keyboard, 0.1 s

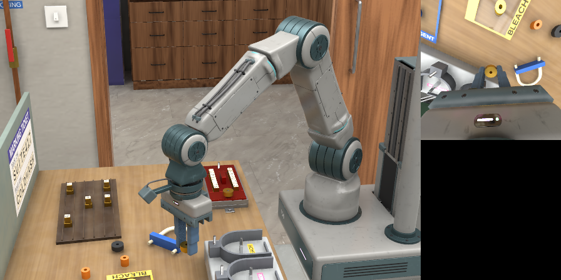R -48 665 1024, 0 100 0, -65 0 76, 27. Base. Camera 737, 0 39 92, 100 0 0

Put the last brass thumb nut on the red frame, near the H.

> a1 r2 w27 q8 x27
